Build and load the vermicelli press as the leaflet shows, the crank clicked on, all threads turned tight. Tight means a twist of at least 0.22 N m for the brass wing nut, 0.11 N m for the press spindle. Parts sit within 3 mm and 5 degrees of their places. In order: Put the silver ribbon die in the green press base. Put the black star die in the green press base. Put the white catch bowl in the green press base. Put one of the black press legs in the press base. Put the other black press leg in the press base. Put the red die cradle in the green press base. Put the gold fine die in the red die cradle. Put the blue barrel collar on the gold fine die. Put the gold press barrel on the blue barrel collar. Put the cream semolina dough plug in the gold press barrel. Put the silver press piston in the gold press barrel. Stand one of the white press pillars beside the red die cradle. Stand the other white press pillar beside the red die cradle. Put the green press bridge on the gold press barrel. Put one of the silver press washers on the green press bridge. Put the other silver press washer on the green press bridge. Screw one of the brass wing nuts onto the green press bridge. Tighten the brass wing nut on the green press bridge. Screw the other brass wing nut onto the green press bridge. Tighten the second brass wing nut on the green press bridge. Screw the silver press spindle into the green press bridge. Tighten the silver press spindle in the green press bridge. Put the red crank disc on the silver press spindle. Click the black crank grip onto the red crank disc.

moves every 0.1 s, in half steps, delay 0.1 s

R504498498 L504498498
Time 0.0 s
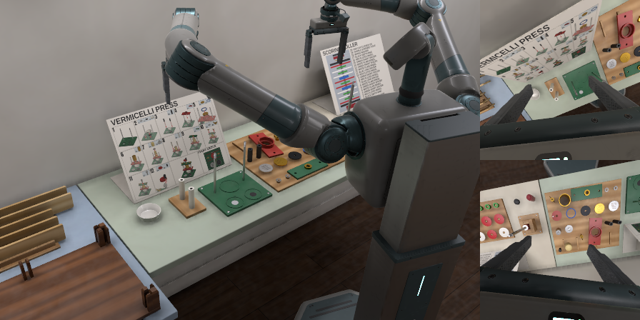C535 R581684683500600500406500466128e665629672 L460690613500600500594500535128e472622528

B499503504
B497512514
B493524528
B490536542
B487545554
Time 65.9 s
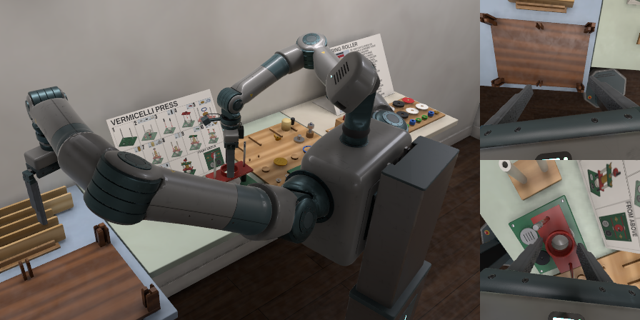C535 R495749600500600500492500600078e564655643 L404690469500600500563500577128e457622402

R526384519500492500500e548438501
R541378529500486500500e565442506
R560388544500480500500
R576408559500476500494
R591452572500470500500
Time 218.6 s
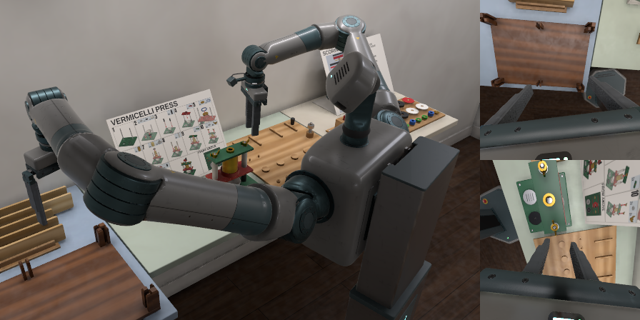C535 R516721620500600500462500593047e593641647 L404690469500600500563500577128e457622402

R593536606500434500500
R591536605500434500500
R591534605500436500500e604554508
R592534603501436499500e596546501
R591536605503434500500
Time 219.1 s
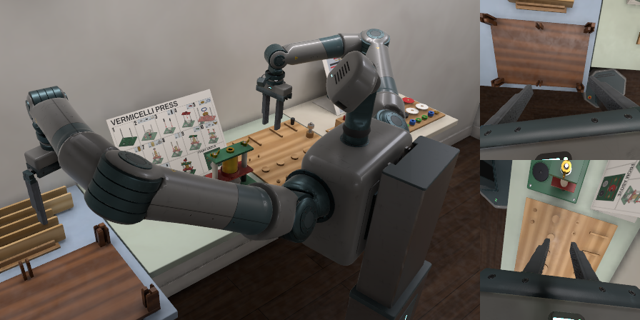C535 R534728641500600499425500566047e617653652 L404690469500600500563500577128e457622402

R592536603503434500500
R591534605503434500500
R590534604501434499500
R590534604501434499500e563532487
R591536605501434499500
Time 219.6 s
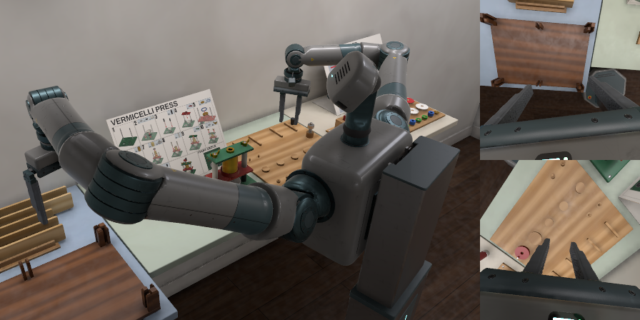C535 R552736663500600500403500525047e636663650 L404690470500600500563500577128e457622402

R591534605501434501500
R591534602501436501500
R587532598503438500500
R579530591501442499500
R564524575501452499500
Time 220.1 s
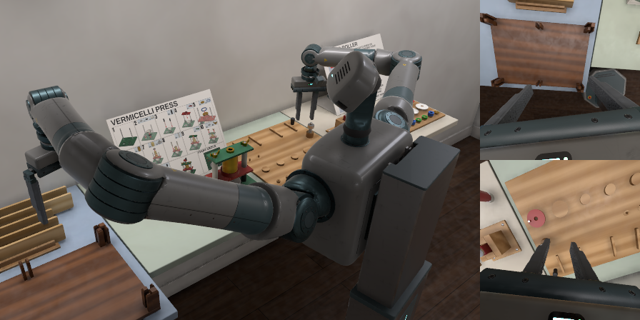C535 R571743684499600499402499480047e647669647 L404690470500600500563500577128e457622403

R548518554501466499500
R528510531503480500500
hold
hold
hold
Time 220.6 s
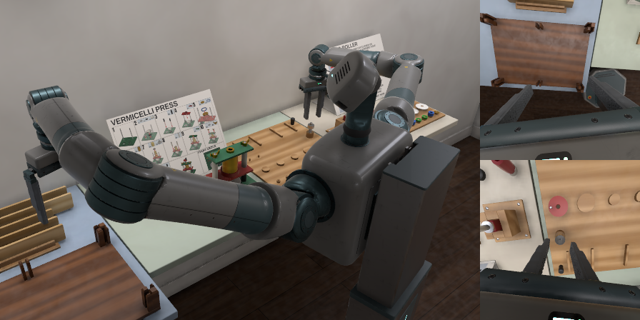C535 R578746693500600500408500461047e649672646 L404690470500600500563500577128e457622403

hold
hold
hold
R500496497
R498496496
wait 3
